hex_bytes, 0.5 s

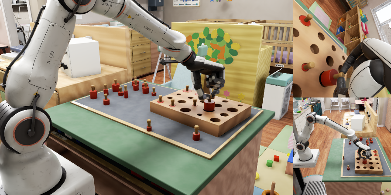R 258 382 984, 27 93 -24, 81 -9 57, 2, tips 24 49 154, 26 80 157, 9 64 89, -14 61 79, -31 59 72. Base. Camera 494, -1 35 94, 100 3 0

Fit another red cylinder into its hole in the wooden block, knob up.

85C7E5907800800800FFF800800800800800800800800800800800800800800800800800800
